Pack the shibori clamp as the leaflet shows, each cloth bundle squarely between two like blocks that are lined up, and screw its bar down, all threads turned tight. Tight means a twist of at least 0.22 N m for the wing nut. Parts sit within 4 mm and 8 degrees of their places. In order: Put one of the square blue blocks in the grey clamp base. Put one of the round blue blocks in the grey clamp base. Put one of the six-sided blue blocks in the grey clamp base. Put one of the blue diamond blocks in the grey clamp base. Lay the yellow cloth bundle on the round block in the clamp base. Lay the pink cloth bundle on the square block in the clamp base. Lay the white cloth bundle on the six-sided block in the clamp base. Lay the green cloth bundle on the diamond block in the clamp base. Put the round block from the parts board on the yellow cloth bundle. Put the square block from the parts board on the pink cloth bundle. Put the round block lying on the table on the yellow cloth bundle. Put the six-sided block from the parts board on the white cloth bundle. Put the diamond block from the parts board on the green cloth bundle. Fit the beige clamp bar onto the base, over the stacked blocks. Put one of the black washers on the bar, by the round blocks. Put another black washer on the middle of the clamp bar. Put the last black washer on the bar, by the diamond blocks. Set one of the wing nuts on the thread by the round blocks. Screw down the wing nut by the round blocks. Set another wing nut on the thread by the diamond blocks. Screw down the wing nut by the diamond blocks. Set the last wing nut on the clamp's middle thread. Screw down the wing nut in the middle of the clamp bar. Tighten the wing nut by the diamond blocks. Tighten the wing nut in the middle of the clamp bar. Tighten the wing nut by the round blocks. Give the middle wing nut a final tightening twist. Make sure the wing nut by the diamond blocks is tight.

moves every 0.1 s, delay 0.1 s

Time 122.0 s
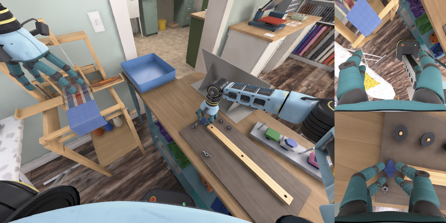C552 R552633345500600500573500432020t519482631i519517631m481518631r481483631e598555287 L419552318500600500600500490112t519566631i519434631m481434631r481566631e380531262

R500509499t500504500i500495500r500505500
R500504499t500504500i500497500m500496500r500504500
Rt500504498i500492497m500493497r500507497
Rt500510495i500482491m500483492r500518491
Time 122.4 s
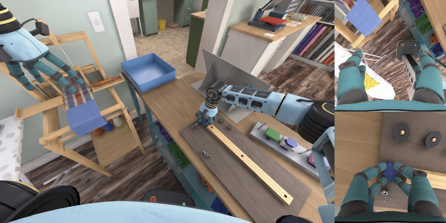C552 R552636345500600500573500432012t519486631i519513632m481514631r481487631e597557288 L419552318500600500600500490112t519566631i519434631m481434631r481566631e380531262

Rt500516492i500473485m500474486r500527485
Ri500473485m500474486r500526485
Ri500474485
R502494498t499515493
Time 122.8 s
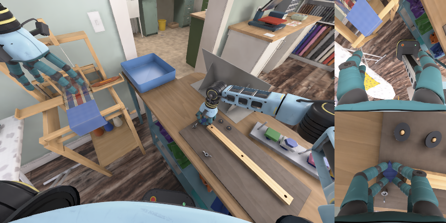C552 R552637345500600500573500432007t519488630i519511630m481512630r481489630e597557287 L419552318500600500600500490112t519566631i519434631m481434631r481566631e380531262

R504484496
R511477490
R523476480
R538479470500501500500
